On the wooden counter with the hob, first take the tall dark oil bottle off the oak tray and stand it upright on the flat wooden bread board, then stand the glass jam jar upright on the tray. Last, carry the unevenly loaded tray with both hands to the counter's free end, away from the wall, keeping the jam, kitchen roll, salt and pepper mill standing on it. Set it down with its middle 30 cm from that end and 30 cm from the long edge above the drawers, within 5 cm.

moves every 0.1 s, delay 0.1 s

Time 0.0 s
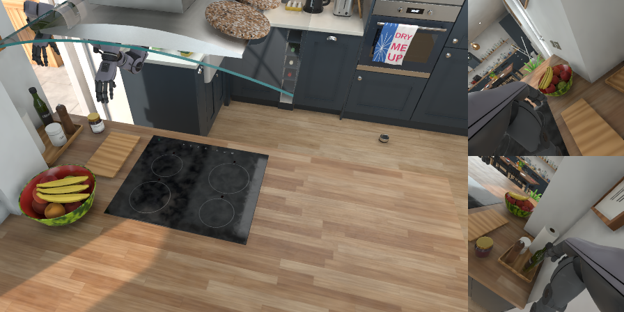C544 R266713648500600500475500403096t515488623i526605624m505606625r484606622l460602603e226705725 L360710567500600500525500597096t515512623i526395624m505394625r484394622l460398603e369718647

hold
B499504499
B498515495
B497530490
B496543485
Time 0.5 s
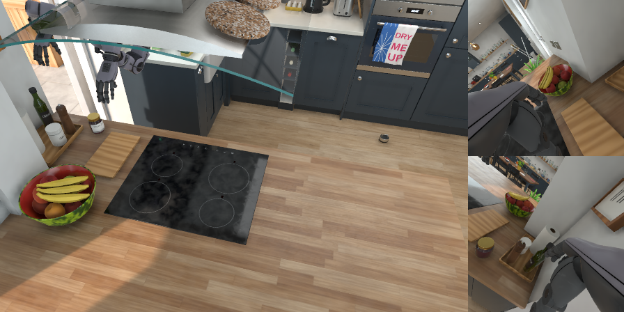C544 R269713649500600500474500403096t515488623i526605624m505606625r484606622l460602603e229705725 L362710567500600500526500597096t515512623i526395624m505394625r484394622l460398603e371718646

B495552482
B494557481
B494558481
B494554482
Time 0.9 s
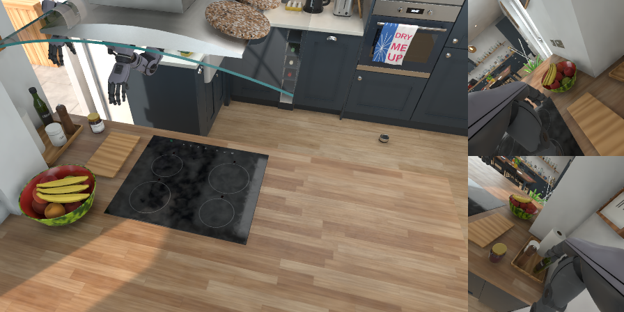C544 R286713650500600500470500405096t515488623i526605624m505606625r484606622l460602603e250705729 L375710564500600500530500595096t515512623i526395624m505394625r484394622l460398603e388718642

B495547484
B496535488
B498520493
hold
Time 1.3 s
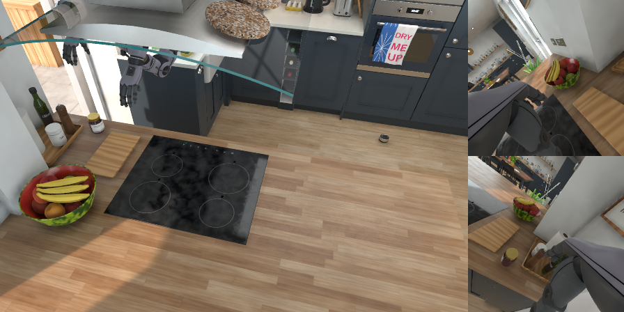C544 R305713651500600500465500406096t515488623i526605624m505606625r484606622l460602603e271705731 L389710560500600500535500594096t515512623i526395624m505394625r484394622l460398603e405718638

hold
hold
hold
hold
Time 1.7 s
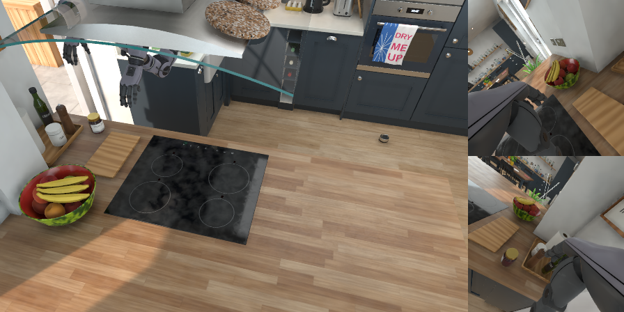C544 R304713651500600500465500406096t515488623i526605624m505606625r484606622l460602603e273705731 L389710560500600500535500594096t515512623i526395624m505394625r484394622l460398603e406718638

hold
R499502499500503496500t500502501i500498501m500498500r500498500l500498501
R497504498500508491500t500505501i499495501m500494500r501494500l501496502
R495506495499514485500t500509501i499491501m500491500r501491500l501494503
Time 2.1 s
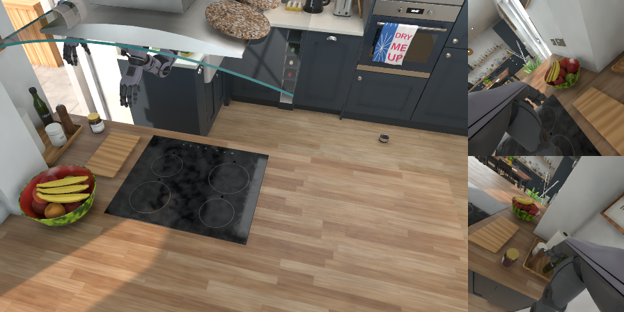C544 R304713650502600500463501407096t515488623i526605625m505606625r484606622l460602603e272705731 L389710560500600500535500594096t515512623i526395624m505394625r484394622l460398603e406718638

R492508493499520479500t500510501i499490500m500490500r501490500l501494503
R490509492500527473500t500506500i499491500m500490500r501490500l501494503
R488510491500531470500t500505500i500496500m500495500r500495500l501497501
R486511491501533469500t500504500i500497500m500496500r500497500l501497501
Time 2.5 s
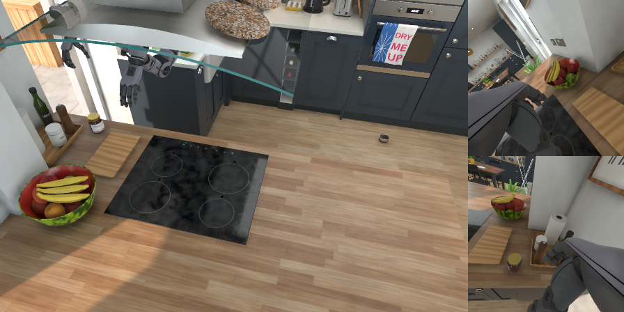C544 R302716648532595495440516422079t515499625i525593626m505594625r485594622l462594607e272702736 L389710560500600500535500594096t515512623i526395624m505394625r484394622l460398603e406718638

R486510493502533469500t500506501i500497500m500499500l501497501
R488510493502533469500t500501500i500500499m500499500
R488510494503533469500t500503500i500499500m500499500l500499501
R489509494505532469500t500507500i500497500m500497500
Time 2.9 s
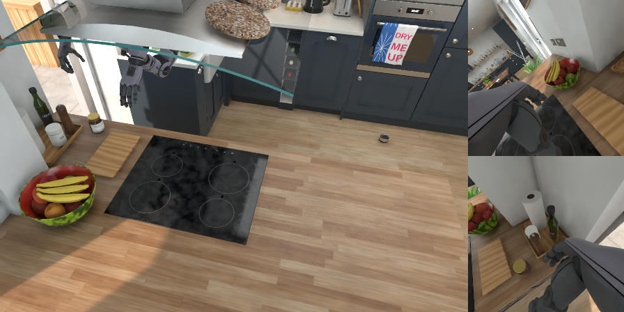C544 R298720643565571472425552458071t515504625i524589625m505591625r485591622l463590608e271698743 L389710560500600500535500594096t515512623i526395624m505394625r484394622l460398603e406718638

R490509495506532468500t500499500i500500501m500499500
R493509495506531468500i500501500
R493509495506530468500m500501500
R494509495506529468500
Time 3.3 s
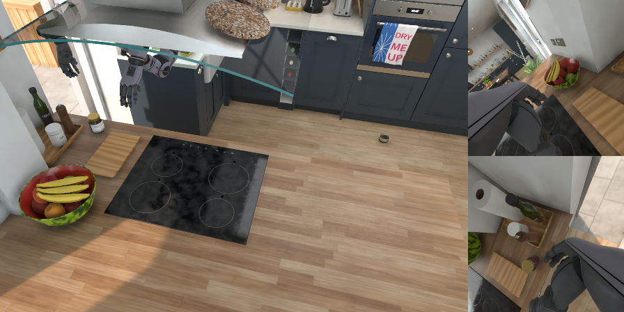C544 R294723640571541443449586497069t515505625i524589626m505589625r485591622l463589609e272697747 L389710560500600500535500594096t515512623i526395624m505394625r484394622l460398603e406718638

R495508496507528467500
R495508495508529466500
R496508494507528466500
R496508495507527465500
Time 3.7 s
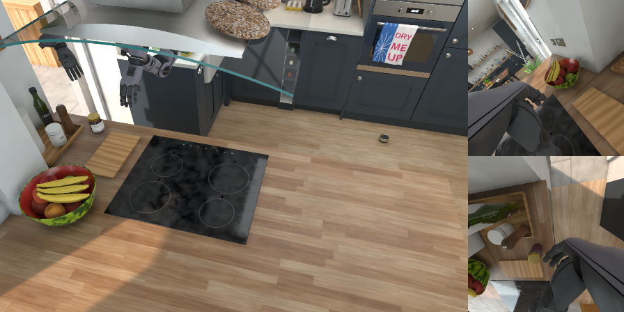C544 R291726636550514414509597521072t515503625i524590625m505590625r485591622l463589609e274700750 L389710560500600500535500594096t515512623i526395624m505394625r484394622l460398603e406718638

R496508495507527464500
R496507494506526465500
R496506494506525464500
R496506495505525463500
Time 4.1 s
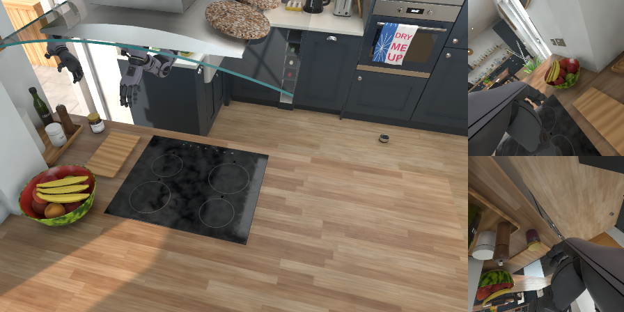C544 R288729633520505402559579517072t515503625i524590625m505590625r485591622l463589609e277706754 L389710560500600500535500594096t515512623i526395624m505394625r484394622l460398603e406718638

R495506495504525463500
R495506495504524462500
R495505495503523462500
R494505495502523462500
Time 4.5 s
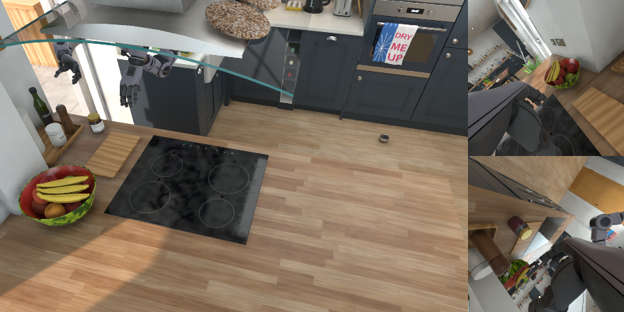C544 R284732630483514402596525487072t515503625i524590625m505590625r485591622l463589609e283714757 L389710560500600500535500594096t515512623i526395624m505394625r484394622l460398603e406718638

R494505495502522462500
R494504495501522461500
R493504496500522461500
R492504496498522461500
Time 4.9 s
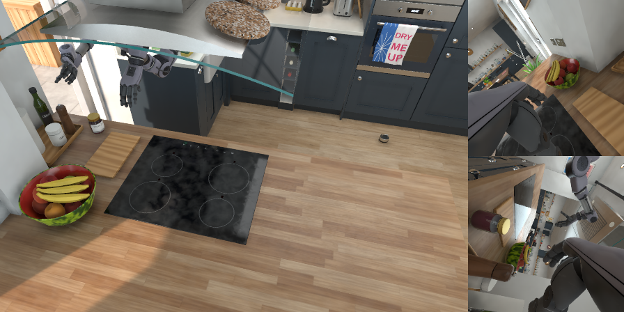C544 R280734629465533412584470455072t515503625i524590625m505590625r485591622l463589609e291724758 L389710560500600500535500594096t515512623i526395624m505394625r484394622l460398603e406718638

R492504496497522461500
R492504496496521461500
R492503496495521462500
R491503496493522461500
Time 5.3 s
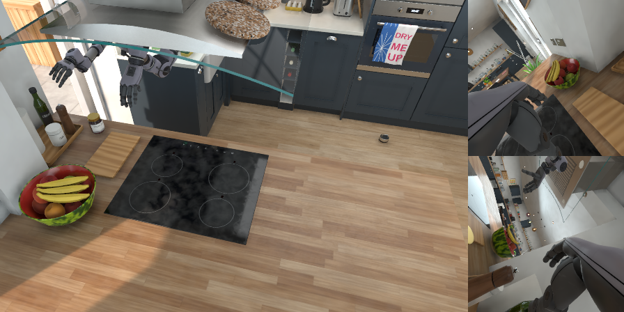C544 R276737628464552423535430437072t515503625i524590625m505590625r485591622l463589609e302734757 L389710560500600500535500594096t515512623i526395624m505394625r484394622l460398603e406718638

R490502496492522462500e528523486
R490503496491521463500
R488503496489522465500
R488504496488523466500
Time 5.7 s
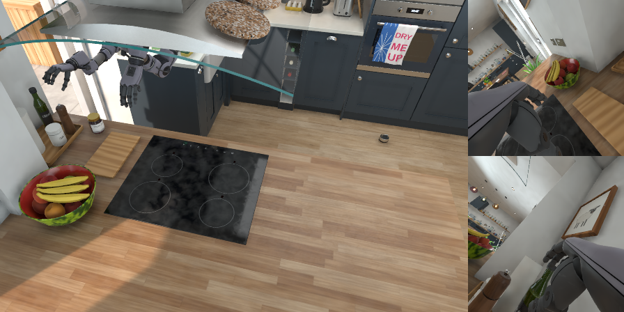C544 R273739626473562426477421443072t515503625i524590625m505590625r485591622l463589609e313743752 L389710560500600500535500594096t515512623i526395624m505394625r484394622l460398603e406718638

R487505496486524465500
R487505497485524466500
R487507497483525467500
R487509496482527469500
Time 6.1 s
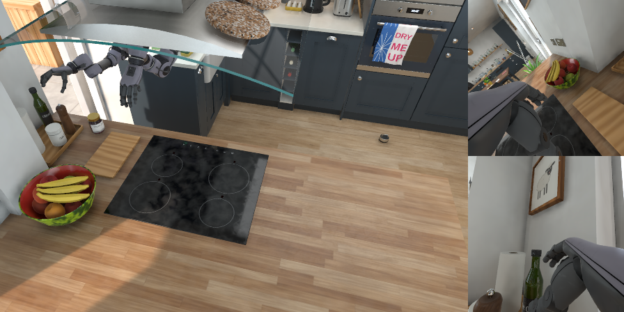C544 R267742625479558421419445481072t515503625i524590625m505590625r485591622l463589609e324750741 L389710560500600500535500594096t515512623i526395624m505394625r484394622l460398603e406718638

R488509496482528471500
R491507496482526475500
R494506497484523480500
R496505498489517486500
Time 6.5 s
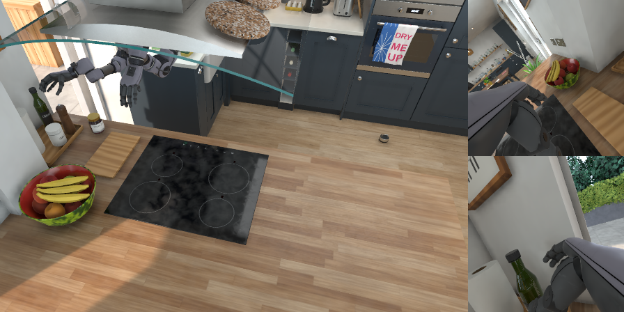C544 R262745623471548417404481522072t515503625i524590625m505590625r485591622l463589609e334754727 L389710560500600500535500594096t515512623i526395624m505394625r484394622l460398603e406718638

R498503498494510492500
R499501499497505496500
R499500500498502499500
hold
